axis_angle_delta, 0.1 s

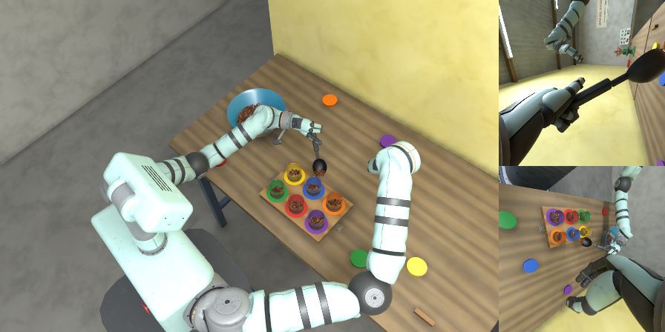R 616 -217 328, 61 -20 -77, -23 88 -41, 26, tips 13 20 104, 17 59 105, 4 59 105. L 669 70 195, 72 -52 -46, 8 73 -68, 0, tips 55 -80 66, 19 -34 51, 4 -35 46. Base. Camera 58 -500 1292, 26 49 -83, 76 -63 -13

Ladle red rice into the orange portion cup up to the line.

right position: 0.0 0.0 0.0; gripper: 2.6; thumb: 0.0 0.0 0.0; middle: 0.0 0.0 0.0
left position: -0.4 -7.4 -0.2; rotation: 0.33 -0.19 -0.92 7.6; thumb: -0.1 0.0 0.1; index: 0.1 -0.2 -0.3; middle: 0.0 -0.4 -0.2
base: 0.0 0.0 0.0
